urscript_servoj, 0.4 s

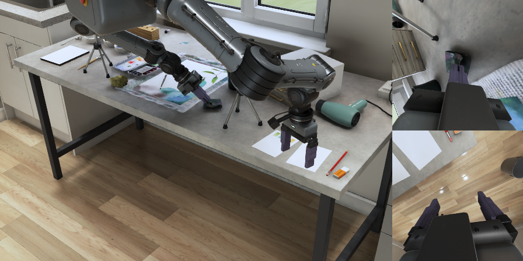R joints 17 64 -40 95 -71 -27 103, 359 -431 133, 0 0 -100, 0 -100 0, 94. L joints -1 36 -38 86 -16 -18 -62, 428 185 32, 52 -41 -75, -59 46 -66, 3. Torso joints 601. Base. Camera -485 -1285 956, 43 73 -53, 85 -52 -4
servoj([0.2893, 1.1117, -0.6982, 1.6586, -1.2333, -0.4703, 1.8024]) # right
rq_move(0) # right
servoj([-0.0231, 0.6251, -0.6646, 1.5056, -0.2817, -0.3062, -1.0864]) # left
rq_move(248) # left
set_torso([0.601])
set_base([0.000, 0.000, 0.0000])

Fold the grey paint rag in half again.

servoj([-0.0307, 0.6197, -0.6671, 1.4845, -0.2575, -0.2642, -1.1054]) # left
rq_move(218) # left
set_base([0.000, 0.000, -0.0003])
